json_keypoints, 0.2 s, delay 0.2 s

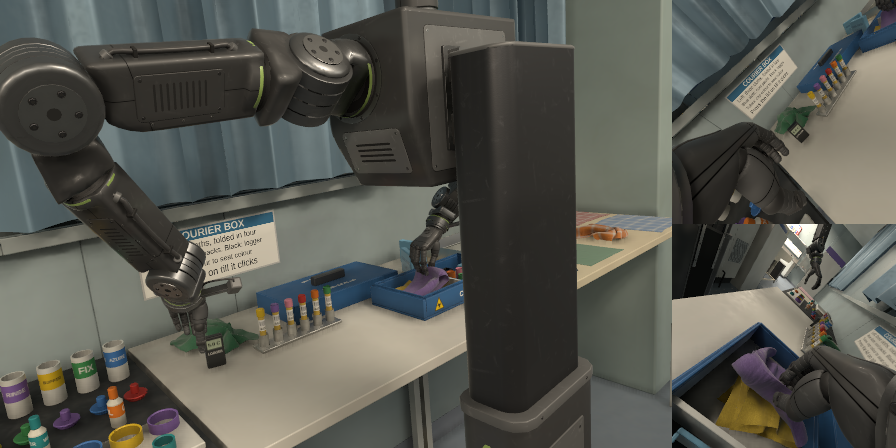R 371 -365 79, 0 8 -100, 6 99 8, 0, tips 13 36 102, 17 50 105, 3 49 104, -10 45 103, -23 46 92. L 319 308 147, 16 -8 -98, -90 41 -18, 45, tips 12 -10 104, 18 -68 105, 3 -68 105, -11 -69 102, -23 -71 92. Base. Camera -464 632 473, 76 -63 -19, -65 -75 -10
{"right": {"points": [370.3, -374.6, 198.2, 370.2, -375.0, 77.8, 371.4, -354.8, 79.4], "thumb": [13.3, 36.3, 102.0], "index": [17.4, 49.7, 105.2], "middle": [3.3, 48.8, 104.4], "ring": [-10.5, 44.5, 102.6], "little": [-23.5, 45.7, 91.6]}, "left": {"points": [300.2, 318.1, 265.6, 289.8, 321.7, 141.7, 348.3, 295.0, 153.2], "thumb": [12.3, -10.2, 104.2], "index": [17.9, -68.2, 105.3], "middle": [2.9, -68.3, 105.3], "ring": [-10.6, -68.7, 102.0], "little": [-23.2, -71.2, 91.9]}, "base": [0.0, 0.0, 0.000]}

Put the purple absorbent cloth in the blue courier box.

{"right": {"points": [370.4, -391.2, 170.9, 370.2, -394.4, 50.6, 371.4, -374.4, 51.7], "thumb": [15.2, 49.5, 96.0], "index": [17.1, 39.4, 101.7], "middle": [3.6, 44.4, 102.4], "ring": [-10.4, 44.5, 102.3], "little": [-23.4, 45.7, 91.6]}, "left": {"points": [300.2, 318.5, 265.5, 289.7, 322.0, 141.6, 348.5, 295.3, 153.2], "thumb": [12.4, -10.0, 104.2], "index": [17.9, -68.3, 105.3], "middle": [2.9, -68.4, 105.3], "ring": [-10.5, -68.9, 102.0], "little": [-23.1, -71.1, 91.9]}}
